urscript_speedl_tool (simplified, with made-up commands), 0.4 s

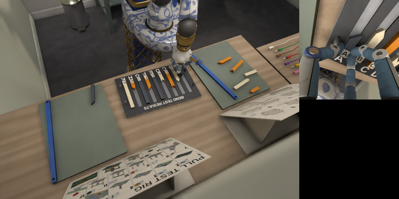R 169 719 594, 5 100 1, -95 5 -32, 9, tips 0 -18 145, 6 8 141, -5 8 141. Base. Camera 751, 2 87 50, 100 -3 0

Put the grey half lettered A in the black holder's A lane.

speedl(in_tool([-0.001, 0.000, 0.008, 0.00, 0.00, 0.00]), a=5)
rq_move(255)
set_thumb([0.000, -0.006, 0.005])
set_index([0.004, 0.004, 0.005])
set_middle([-0.005, 0.004, 0.005])
set_base([0.000, 0.000, 0.000])
